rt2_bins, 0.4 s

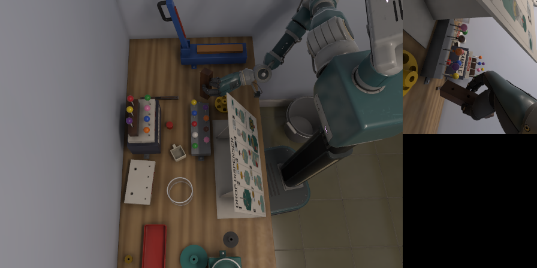R 360 -320 134, 72 -55 -42, 67 71 22, 27, tips 16 23 124, 24 65 125, 6 65 125, -9 41 57, -21 41 52. Camera 514 282 1268, -7 -33 -94, -98 19 1

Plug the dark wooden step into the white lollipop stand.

0 154 152 184 177 111 147 223 128 128 128 128 128 128 128 128 128 128 130 127 128 128 128
